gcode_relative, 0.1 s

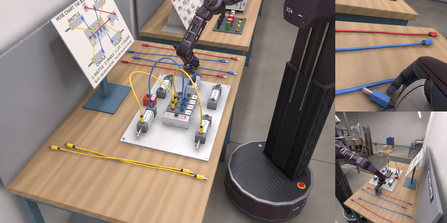R 377 -398 873, 9 -39 -92, -99 -8 -6, 14, tips 12 20 104, 12 57 105, 5 37 62, -8 34 56, -18 33 50. Base. Camera 1181 922 1839, -35 -69 -64, -89 46 -1

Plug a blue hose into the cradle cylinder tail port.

G91 G1 X0.0 Y0.0 Z0.0 A0.0 B0.0 C0.0 S16.6
